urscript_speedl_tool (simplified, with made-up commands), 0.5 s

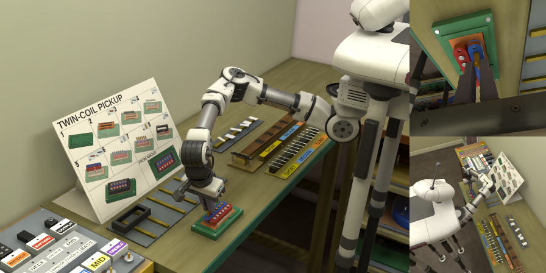R 34 839 1203, 20 94 28, -84 1 55, 7. Base. Camera 910, 1 45 89, 100 -3 0

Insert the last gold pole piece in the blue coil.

speedl(in_tool([0.009, 0.001, 0.022, 0.00, 0.00, 0.00]), a=5)
rq_move(255)
set_base([0.000, 0.000, 0.000])
